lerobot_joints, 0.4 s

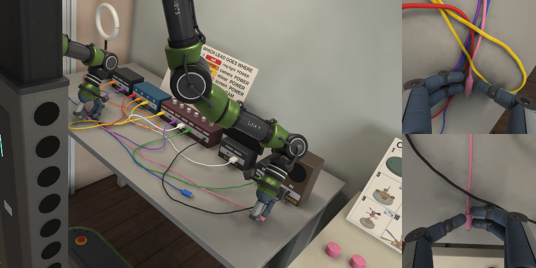R joints 45 11 58 -31 -96 -49, 307 -527 20, 0 0 -100, 99 14 0, 6, tips 0 -13 128, 12 10 130, -12 11 130. L joints 2 -20 87 6 -107 9, 224 215 3, 0 0 -100, -98 -19 0, 17, tips 0 18 129, 12 -16 130, -12 -16 131. Torso joints 816. Base. Camera -494 -842 742, 70 51 -50, 66 -73 18
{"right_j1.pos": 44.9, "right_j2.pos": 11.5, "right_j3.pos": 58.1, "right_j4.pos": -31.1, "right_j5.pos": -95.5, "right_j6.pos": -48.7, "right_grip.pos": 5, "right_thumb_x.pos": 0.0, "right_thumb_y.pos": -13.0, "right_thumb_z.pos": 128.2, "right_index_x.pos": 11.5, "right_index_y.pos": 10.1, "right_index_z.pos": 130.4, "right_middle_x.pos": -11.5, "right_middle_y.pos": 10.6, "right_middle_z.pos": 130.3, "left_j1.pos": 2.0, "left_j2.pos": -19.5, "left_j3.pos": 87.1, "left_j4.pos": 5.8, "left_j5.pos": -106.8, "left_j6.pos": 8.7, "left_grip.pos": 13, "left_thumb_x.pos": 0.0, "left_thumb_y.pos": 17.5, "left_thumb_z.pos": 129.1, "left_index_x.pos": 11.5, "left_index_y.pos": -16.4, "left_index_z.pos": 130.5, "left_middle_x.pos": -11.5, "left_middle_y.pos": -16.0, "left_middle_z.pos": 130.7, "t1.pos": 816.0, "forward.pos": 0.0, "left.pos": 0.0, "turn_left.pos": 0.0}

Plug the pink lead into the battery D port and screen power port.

{"right_j1.pos": 44.9, "right_j2.pos": 11.5, "right_j3.pos": 58.1, "right_j4.pos": -31.1, "right_j5.pos": -95.6, "right_j6.pos": -48.7, "right_grip.pos": 0, "right_thumb_x.pos": 0.0, "right_thumb_y.pos": -10.7, "right_thumb_z.pos": 127.0, "right_index_x.pos": 11.5, "right_index_y.pos": 6.5, "right_index_z.pos": 128.3, "right_middle_x.pos": -11.5, "right_middle_y.pos": 8.4, "right_middle_z.pos": 129.1, "left_j1.pos": 1.8, "left_j2.pos": -19.3, "left_j3.pos": 86.3, "left_j4.pos": 5.7, "left_j5.pos": -106.3, "left_j6.pos": 8.4, "left_grip.pos": 13, "left_thumb_x.pos": 0.0, "left_thumb_y.pos": 16.9, "left_thumb_z.pos": 129.0, "left_index_x.pos": 11.5, "left_index_y.pos": -16.1, "left_index_z.pos": 130.4, "left_middle_x.pos": -11.5, "left_middle_y.pos": -17.0, "left_middle_z.pos": 130.7, "t1.pos": 816.0, "forward.pos": 0.0, "left.pos": -0.1, "turn_left.pos": 0.0}
